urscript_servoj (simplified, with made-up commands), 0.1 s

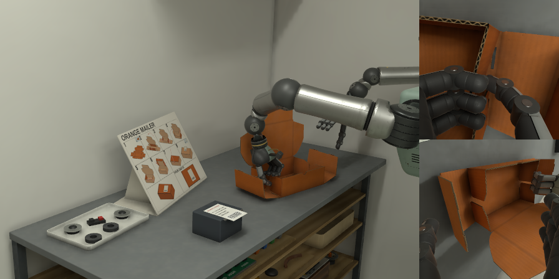R joints 110 61 -110 107 -47 31 65, 538 -167 177, 7 67 -74, 8 74 67, 126, tips 0 -73 145, 23 72 147, 0 72 147, -23 73 147. L joints 103 24 -122 73 -65 35 46, 590 164 45, -19 -21 -96, 6 97 -22, 0, tips 0 0 145, 23 -11 108, 0 -11 108, -23 -11 108. Torso joints 658. Base. Camera -544 1649 721, 67 -69 -27, -71 -70 2
right: servoj([1.9211, 1.0578, -1.9145, 1.8724, -0.8203, 0.5489, 1.1390])
right: rq_move(0)
right: set_thumb([0.000, -0.073, 0.145])
right: set_index([0.023, 0.072, 0.147])
right: set_middle([0.000, 0.072, 0.147])
right: set_ring([-0.023, 0.073, 0.147])
left: servoj([1.8016, 0.4255, -2.1243, 1.2793, -1.1424, 0.6081, 0.7978])
left: rq_move(255)
left: set_thumb([0.000, 0.000, 0.145])
left: set_index([0.023, -0.011, 0.108])
left: set_middle([0.000, -0.011, 0.108])
left: set_ring([-0.023, -0.011, 0.108])
set_torso([0.658])
set_base([0.000, 0.000, 0.0000])

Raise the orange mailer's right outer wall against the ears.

right: servoj([1.8633, 1.0588, -1.9247, 1.8652, -0.7830, 0.5176, 1.1081])
right: rq_move(6)
right: set_thumb([0.000, -0.071, 0.145])
right: set_index([0.023, 0.069, 0.147])
right: set_middle([0.000, 0.069, 0.147])
right: set_ring([-0.023, 0.070, 0.147])
left: servoj([1.7826, 0.3976, -2.1350, 1.2437, -1.1439, 0.6192, 0.7921])
left: set_thumb([0.000, 0.001, 0.145])
left: set_index([0.023, -0.011, 0.112])
left: set_ring([-0.023, -0.011, 0.111])
